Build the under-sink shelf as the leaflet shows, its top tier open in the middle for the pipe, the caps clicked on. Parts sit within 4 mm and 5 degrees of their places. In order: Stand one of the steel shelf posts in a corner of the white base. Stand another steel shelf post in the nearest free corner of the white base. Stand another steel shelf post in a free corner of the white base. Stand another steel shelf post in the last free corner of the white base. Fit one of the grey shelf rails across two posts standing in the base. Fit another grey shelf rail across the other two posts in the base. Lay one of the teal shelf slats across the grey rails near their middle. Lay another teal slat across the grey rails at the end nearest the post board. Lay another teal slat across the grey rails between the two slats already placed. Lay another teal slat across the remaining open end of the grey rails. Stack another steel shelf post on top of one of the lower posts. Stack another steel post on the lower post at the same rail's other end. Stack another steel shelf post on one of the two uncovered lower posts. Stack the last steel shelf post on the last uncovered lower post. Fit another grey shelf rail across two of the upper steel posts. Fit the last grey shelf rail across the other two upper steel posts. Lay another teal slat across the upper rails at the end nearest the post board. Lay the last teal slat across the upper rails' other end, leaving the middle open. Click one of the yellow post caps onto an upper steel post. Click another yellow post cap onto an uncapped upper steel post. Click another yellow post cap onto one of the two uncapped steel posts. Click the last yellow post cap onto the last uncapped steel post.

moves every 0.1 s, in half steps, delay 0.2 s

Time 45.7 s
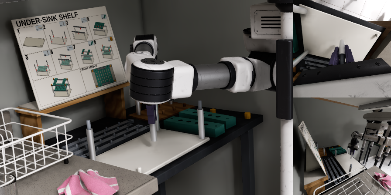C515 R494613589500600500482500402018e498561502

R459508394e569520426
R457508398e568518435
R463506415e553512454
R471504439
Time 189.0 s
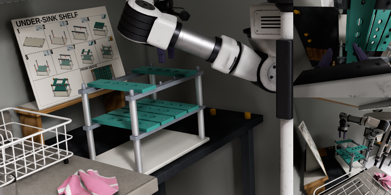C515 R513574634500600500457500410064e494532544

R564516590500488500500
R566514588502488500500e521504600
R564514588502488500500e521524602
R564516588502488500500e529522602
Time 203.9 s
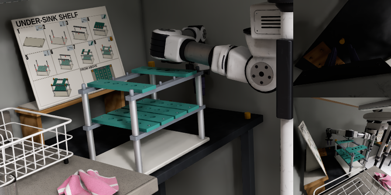C515 R542621695500600500533500406036e510558610

R498498500e524428499
Re528432501
R498500500e532436503
R500500498e537440506
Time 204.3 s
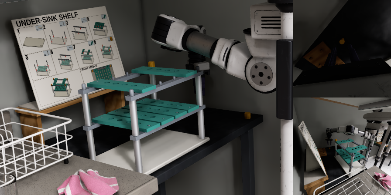C515 R542621695500600500533501406036e513548610

Re539444506
R500500500e543448508
R498500500e545454507
Re535468504
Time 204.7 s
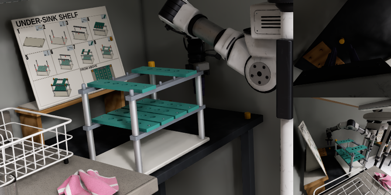C515 R542621695500600501533501406036e521535611

hold
hold
hold
R500504500
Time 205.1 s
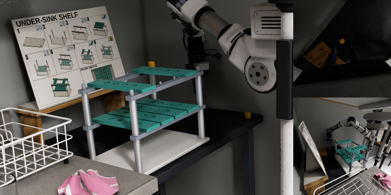C515 R542620695500600501533501406036e528528612

R500512500e492512503
R502530500e478532504
R504542500e466550506
R504544502e464558504
R502532504502500500500e470548501
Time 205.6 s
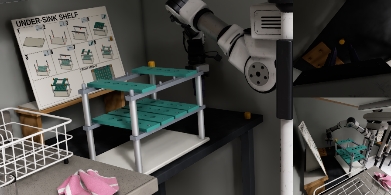C515 R542623695500600501533501406036e526531612

R500516502e484526500
hold
hold
hold
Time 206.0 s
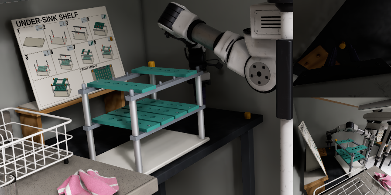C515 R542630695500600501533501406036e520541613

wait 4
R500506500
R500528502
R500550502e493536511
R500548500
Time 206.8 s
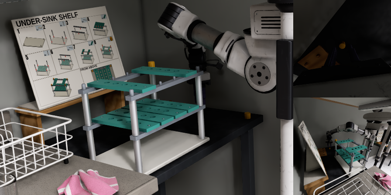C515 R542631695500600501533501406036e520541613

R500524500
hold
R500498500
hold
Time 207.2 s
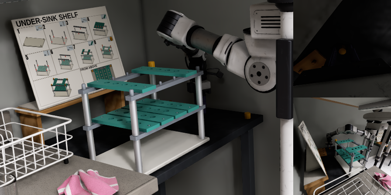C515 R542639696500600501533501406036e519546614

R500500500500500500464
R500500500
hold
hold
hold
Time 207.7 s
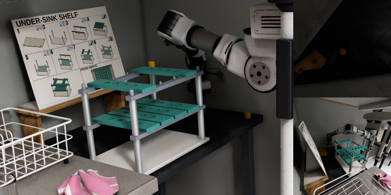C515 R542639696500600501533501406036e519546614

hold
R500498500
R500492500e496502496
R500478496e489500491
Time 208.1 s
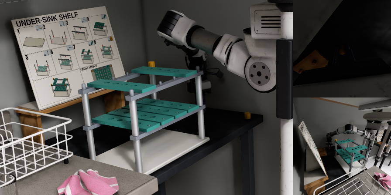C515 R542639696500600501533501406022e519546614

R498450480500496500500e477486474
R496422462500492500500e465474457
R492416441500490500500e453470439
R492424424498488500500e444484427
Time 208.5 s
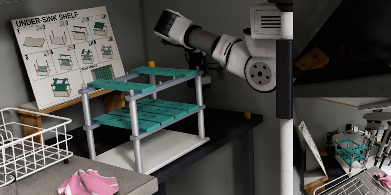C515 R542631693500600501535501406022e516545612

R489430417498484500500e439500422
R489432415498484498500e439514420
R489432413500484498500e449504419
R491434410498484500500e457500420
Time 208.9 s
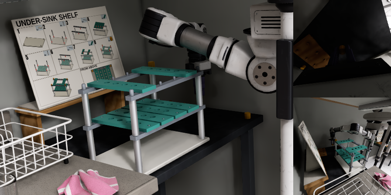C515 R540615677499600501544502410022e505541597

R489434411498484500500e468494423
R489436413498484498500e470504425
R489434413498484498500e474502424
R491434410498484498500e484488423
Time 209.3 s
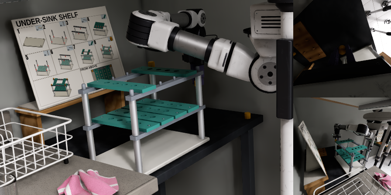C515 R537601658499600502554502416022e496541579

R489434411498484500500e491474416
R489434411498484500500
R491434410498484498500
R491434410498484498500
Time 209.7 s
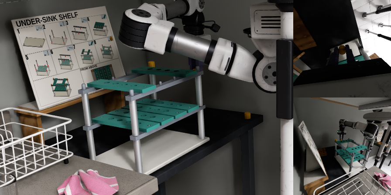C515 R535587639499600501564502423022e492539562

R489436411498484498500
R489448413498484498500
R493480432498488498500
R495508456498492498500
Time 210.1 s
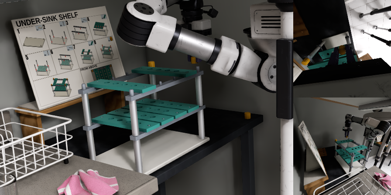C515 R533573620499600501572501431022e493534543

R498514478
R499508492
hold
R500500498
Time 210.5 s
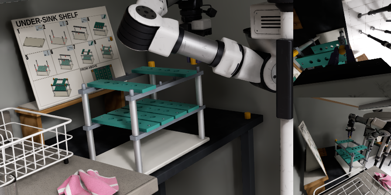C515 R532573612500600500576500435022e494535532

hold
R500500500
hold
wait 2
R502502502
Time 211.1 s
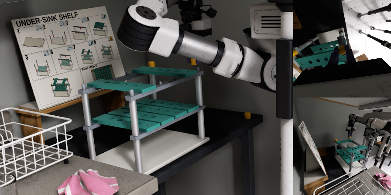C515 R532574612500600500576500435022e494535532

R505502506
R507504507500500502500
R507504509
R507504509
R507504509
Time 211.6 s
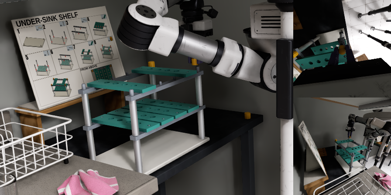C515 R533574613499600500576501435022e494535533

R507506507
R504508504
R502510500
R500512500
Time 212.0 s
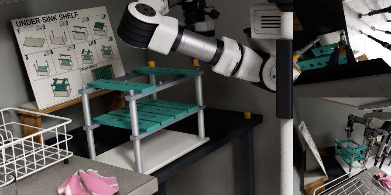C515 R534575615499600500576501435022e494534535

R498512500
R500512500
R500512500
R500512500
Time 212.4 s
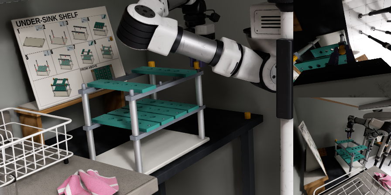C515 R534578615499600500576501435022e493535535

R500508500
hold
R500500500
hold
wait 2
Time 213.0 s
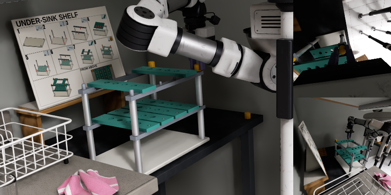C515 R534580615499600500576501435022e493536535

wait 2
R500506500
R500514500
R500520500
R500524500
R500526500
R500522500
R498510500
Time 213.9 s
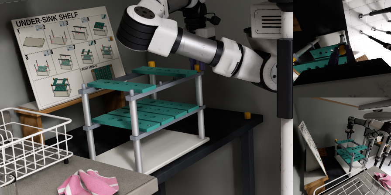C515 R534580614499600501576501435022e493536535

R498498500
R498496500
hold
hold
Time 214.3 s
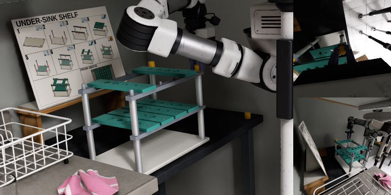C515 R534580615499600500576501435022e493536535

hold
R500500500500500500514
hold
hold
R500498500
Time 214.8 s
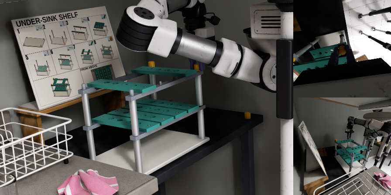C515 R534580615499600500576501435022e493536535

hold
hold
R500498500
R500480500
R502464504
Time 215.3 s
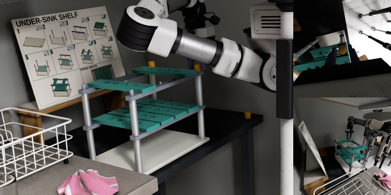C515 R534580615499600500576501435036e493536535

R516464518500510500500
R532476537500522500500
R548508553500530500500
R555540561500532500500
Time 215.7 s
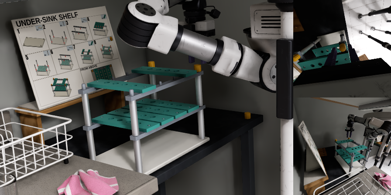C515 R536574616499600500574501433036e494533537

R557556560500534500500
R557560562500536500500
R557560562500536500500
R557558562500536500500
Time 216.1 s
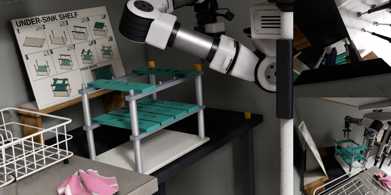C515 R546580628499600500557500418036e493533556

R557558562502536500500
R557560562502534500500
R557560562502534498500
R555558561500536498500
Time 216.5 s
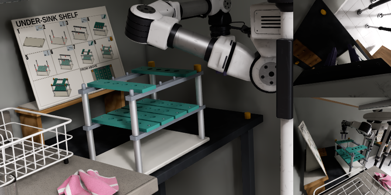C515 R558592642499600500533500406036e496538577

R555558561500536500500
R557560560502534500500
R557562560502534500500
R550560557502532500500
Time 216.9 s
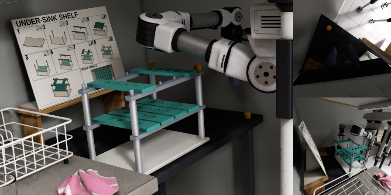C515 R570605655499600500507500400036e502545595

R539556542502524500500
R525546526502514500500
R511526513500508500500
hold
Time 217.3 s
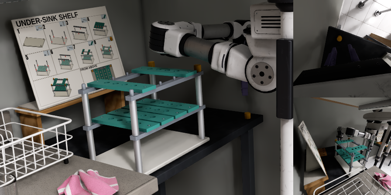C515 R581618666499600500485500401036e511553609

hold
hold
hold
hold
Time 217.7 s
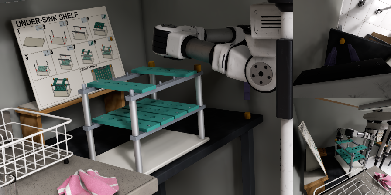C515 R582621668499600500482500402036e512555611

R502506500e502490500
R506522497e508474501
R508538497500502500500e521450504
R504544500e526438503
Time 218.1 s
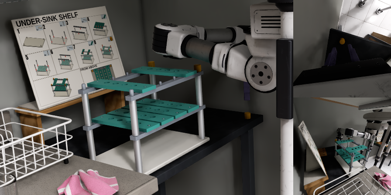C515 R582622668499600500482500402036e513554611

R496536502e524444501
R492522503502498500500e516462498
Re508482499
hold
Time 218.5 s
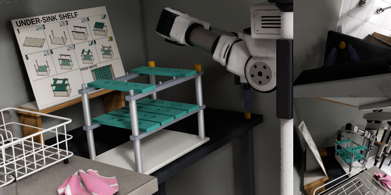C515 R583630668499600501481500402036e518544612

R500500500
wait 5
R500508500
R500528500e505506508
R502548502500498498500e509510513
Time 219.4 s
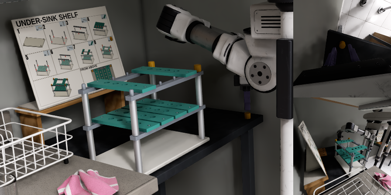C515 R582631668499600501481501402036e518541612

R500546502e509510511
R500524500
hold
hold
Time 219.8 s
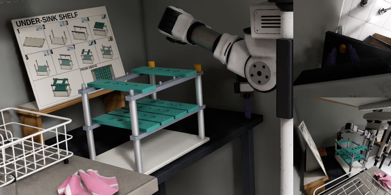C515 R582639669500600501482501402036e520543614

hold
R500500500500500500464
hold
hold
hold
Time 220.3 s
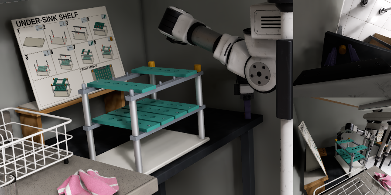C515 R582639669500600501482501402036e520543614

hold
hold
hold
R500492500e496504498
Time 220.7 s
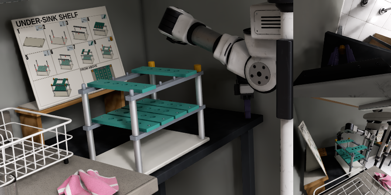C515 R582639668500600501482501402022e520543614

R500476500e489508495
R500444498e482502486
R499414494e475498476
R496398478500496500500e466500467
R489402457498492500500e464492460
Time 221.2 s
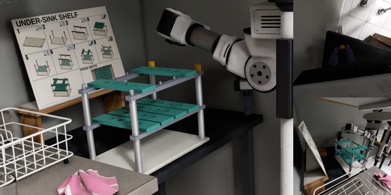C515 R582633668500600501482501402022e518544612

R483420431498488500500e457496450
R477438414500484500500e451496439
R472454402500482500500e452486427
R467464397498480500500e450500423
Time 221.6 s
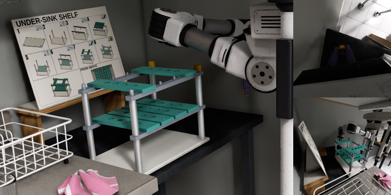C515 R581614660500600501487501401022e510543604

R463470395498480500500e447514417
R457470398498480500500e452504407
R450468403498478500500e459494394
R444468407498476500500
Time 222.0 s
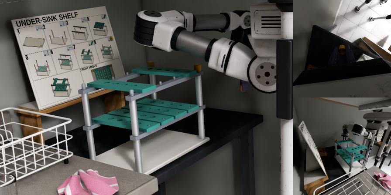C515 R574605638500600502501502400022e499543587

R436468412498476500500
R429468419498476500500
R420468426498478500500
R414468431498478500500e499510353
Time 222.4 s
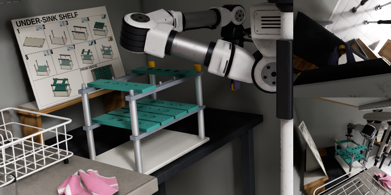C515 R562598619500600501518502402022e491542562

R414470433498478500500e511512356
R416474430498480500500e520524361
R422476424500482500500e532530364
R427474417500482500500e555506357
